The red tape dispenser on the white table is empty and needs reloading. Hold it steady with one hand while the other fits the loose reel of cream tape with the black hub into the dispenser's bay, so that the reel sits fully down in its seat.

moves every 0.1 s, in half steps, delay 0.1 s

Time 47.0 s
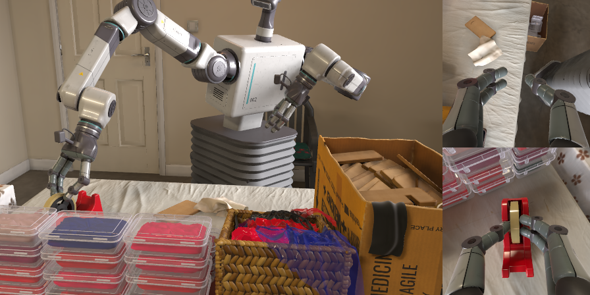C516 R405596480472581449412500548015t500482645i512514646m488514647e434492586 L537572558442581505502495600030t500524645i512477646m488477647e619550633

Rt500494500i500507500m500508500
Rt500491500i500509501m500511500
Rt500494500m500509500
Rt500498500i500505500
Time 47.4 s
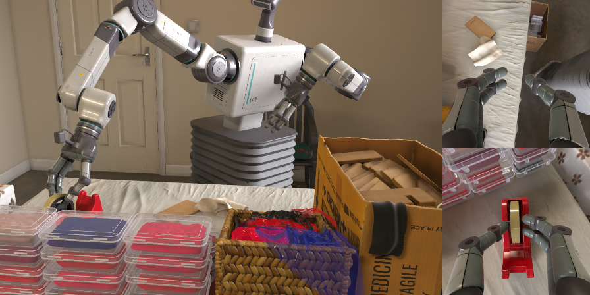C516 R405596480472581449412500548026t500476645i512520646m488520647e434492586 L537572558442581505502495600030t500524645i512477646m488477647e619550633

hold
hold
R501492504i500501500
R505478511
R510462521
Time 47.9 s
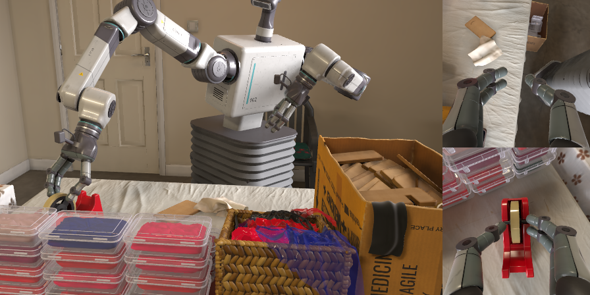C516 R405596480472581449412500548033t500474645i512525646m488525647e434491586 L537572558442581505502495600030t500524645i512477646m488477647e619550633

R515448530
R516440534
R518436533
R517436531
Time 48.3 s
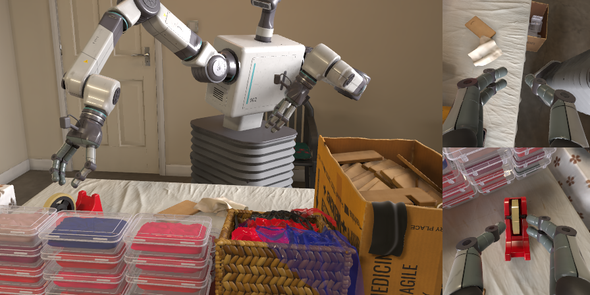C516 R408586486472581448412500548034t500474645i512525646m488525647e437482594 L537572558442581505502495600030t500524645i512477646m488477647e619550633

R515442530
R512448527
R511456523
R510462519
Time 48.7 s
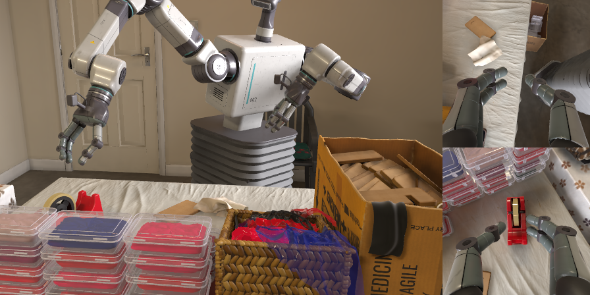C516 R411576491472581448412500548034t500474645i512525646m488525647e438476601 L537572558442581505502495600030t500524645i512477646m488477647e619550633

R507476513
hold
hold
hold
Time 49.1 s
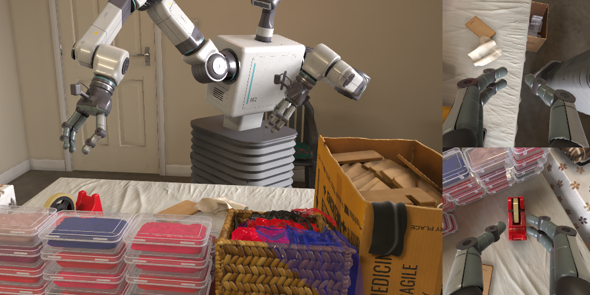C516 R412571493472581448412500548034t500474645i512525646m488525647e439474604 L537572558442581505502495600030t500524645i512477646m488477647e619550633

hold
hold
hold
hold
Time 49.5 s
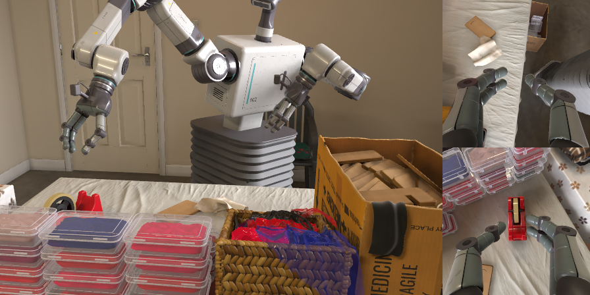C516 R412571493472581448412500548034t500474645i512525646m488525647e439474604 L537572558442581505502495600030t500524645i512477646m488477647e619550633

hold
hold
hold
hold
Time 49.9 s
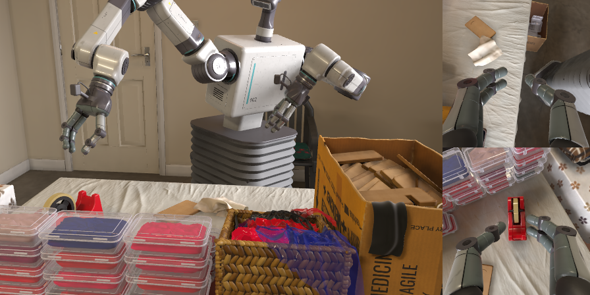C516 R412571493472581448412500548034t500474645i512525646m488525647e439474604 L537572558442581505502495600030t500524645i512477646m488477647e619550633

done
